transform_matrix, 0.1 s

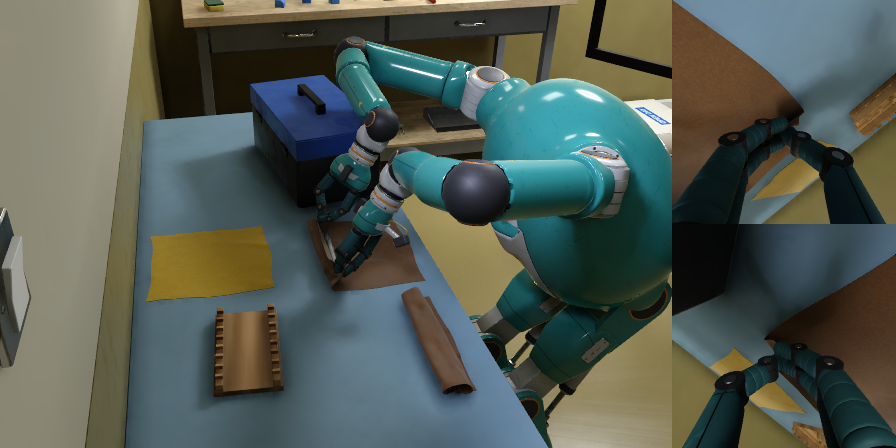R 502 -108 37, 53 0 -85, -66 62 -42, 0, tips 0 -3 144, 12 -3 145, -12 3 148. L 504 91 35, 53 0 -85, 67 61 42, 0, tips 0 5 146, 12 -4 147, -12 -5 147. Base. Camera 745 1181 788, -18 -84 -51, -98 21 0
right matrix: -0.529 -0.662 0.531 0.502 -0.783 0.622 -0.003 -0.108 -0.329 -0.417 -0.847 0.037; gripper: 0.000; thumb: 0.000 -0.003 0.144; index: 0.012 -0.003 0.145; middle: -0.012 0.003 0.148
left matrix: -0.524 0.671 0.525 0.504 0.789 0.614 0.002 0.091 -0.321 0.415 -0.851 0.035; gripper: 0.000; thumb: 0.000 0.005 0.146; index: 0.012 -0.004 0.147; middle: -0.012 -0.005 0.147
base: 0.000 0.000 0.000

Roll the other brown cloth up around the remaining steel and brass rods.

right matrix: -0.527 -0.661 0.535 0.502 -0.783 0.622 -0.003 -0.108 -0.330 -0.421 -0.845 0.039; thumb: 0.000 0.020 0.129; index: 0.012 -0.020 0.135; middle: -0.012 -0.019 0.136
left matrix: -0.521 0.669 0.530 0.504 0.789 0.614 0.001 0.091 -0.325 0.419 -0.848 0.037; thumb: 0.000 -0.022 0.129; index: 0.012 0.018 0.135; middle: -0.012 0.017 0.135
